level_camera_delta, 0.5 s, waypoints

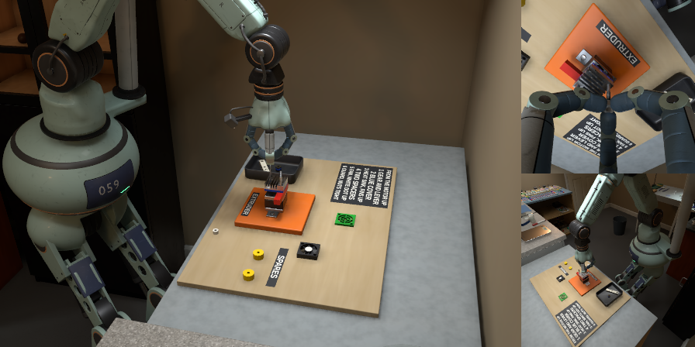R 4 581 1079, 0 100 0, 2 0 100, 7, tips 0 -10 131, 10 6 131, -10 6 131. Base. Camera 717, -1 49 87, 100 3 0

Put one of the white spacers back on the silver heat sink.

R499506501500499500493t500510493i486492488m514492489 B500500500
